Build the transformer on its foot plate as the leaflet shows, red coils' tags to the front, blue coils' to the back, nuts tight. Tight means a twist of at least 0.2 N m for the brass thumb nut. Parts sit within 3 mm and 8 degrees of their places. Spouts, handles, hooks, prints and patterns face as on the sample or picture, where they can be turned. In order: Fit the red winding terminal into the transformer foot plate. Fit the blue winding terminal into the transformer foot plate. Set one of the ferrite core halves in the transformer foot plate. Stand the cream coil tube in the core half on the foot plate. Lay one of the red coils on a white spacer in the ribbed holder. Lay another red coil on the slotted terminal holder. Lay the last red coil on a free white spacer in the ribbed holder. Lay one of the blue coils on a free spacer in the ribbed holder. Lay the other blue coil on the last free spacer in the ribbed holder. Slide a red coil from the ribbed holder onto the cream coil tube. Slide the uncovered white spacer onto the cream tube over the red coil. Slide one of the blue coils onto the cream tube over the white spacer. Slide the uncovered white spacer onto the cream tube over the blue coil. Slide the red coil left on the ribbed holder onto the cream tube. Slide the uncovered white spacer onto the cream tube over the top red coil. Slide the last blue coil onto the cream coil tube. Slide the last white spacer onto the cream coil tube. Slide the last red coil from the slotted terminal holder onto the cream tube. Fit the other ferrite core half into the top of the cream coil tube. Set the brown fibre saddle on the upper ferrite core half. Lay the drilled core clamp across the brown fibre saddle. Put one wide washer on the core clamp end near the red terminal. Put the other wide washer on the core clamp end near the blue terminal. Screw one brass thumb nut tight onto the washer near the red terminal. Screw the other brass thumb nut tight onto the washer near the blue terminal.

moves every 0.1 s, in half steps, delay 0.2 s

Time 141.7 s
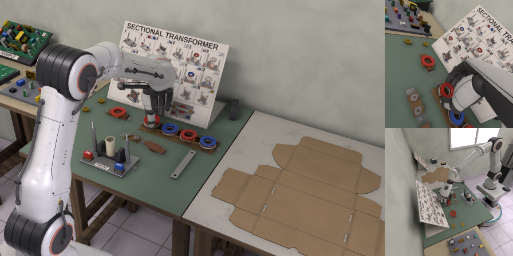C536 R472711560501600502489498599048t522531676i530601678m505601678r483595672l461598655e438606441

R468444445500518500500
R457460428500524500500
R451474421500526500500
R450482418497526501500
R449484416497528501500
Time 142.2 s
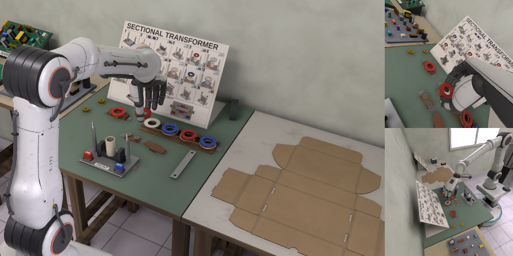C536 R463698545501600503507496600048t522531676i530601678m505601678r483595672l461598655e427599420

R451484417498528499500
R451484417496526499500
R452486419496526500500
R455486422497526501500
R464496437497520501500
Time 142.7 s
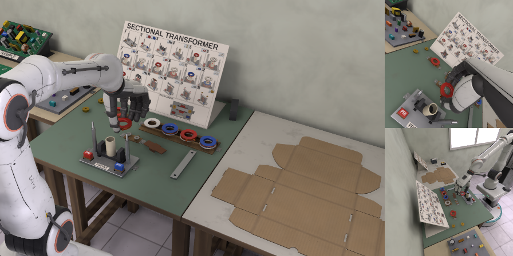C536 R449694522501600503533496594048t522531676i530601678m505601678r483595672l461598655e418600392

R477512461496512500500
R488522482
R496522494
R498514499
R500506500
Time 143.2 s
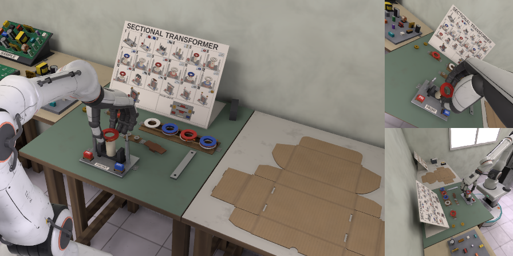C536 R443696513501600502543497590048t522531676i530600678m505601678r483595672l461598655e418603382

hold
hold
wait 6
R503500499
hold
hold
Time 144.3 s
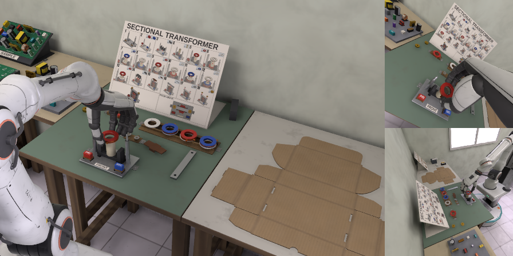C536 R443697513501600502543498590048t522531676i530600678m505601678r483595672l461598655e418603382

hold
R502502501503500499500
R501506503
R501508503501498498500
R500508500501498498500
R501510498
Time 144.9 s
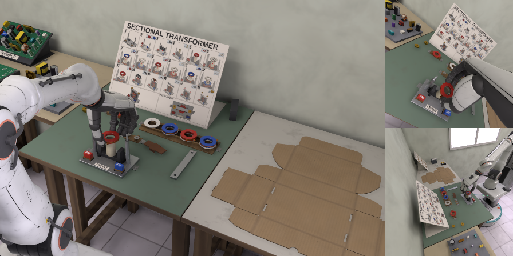C536 R443698513502600503543497590048t522531676i530600678m505601678r483595672l461598655e418603383

R501514498
R501526498
R500534500
R502536501
R503534499
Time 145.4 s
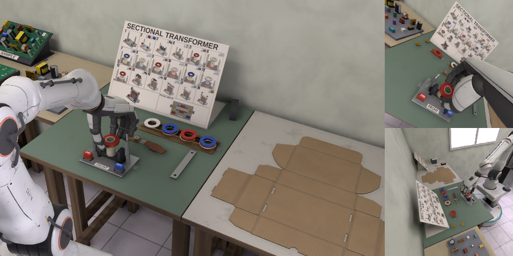C536 R443703513502600503542496591048t522531676i530601678m505601678r483595672l461598655e419602385

R501530498
R500526500
R501520498
R501512498
R501504498
